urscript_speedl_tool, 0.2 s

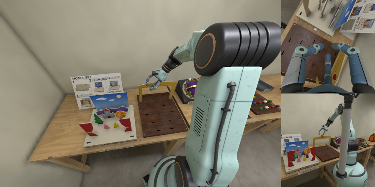R 69 427 503, -54 84 -7, -15 -2 99, 29, tips 0 -23 146, 19 12 147, -19 11 146. Base. Camera 700, 0 70 71, 100 0 0

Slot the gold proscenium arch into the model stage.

speedl(in_tool([-0.140, 0.165, -0.110, 0.00, 0.00, 0.00]), a=5)
rq_move(202)
set_thumb([0.000, 0.000, 0.000])
set_index([0.000, 0.000, 0.000])
set_middle([0.000, 0.000, 0.000])
set_base([0.000, 0.000, 0.00])
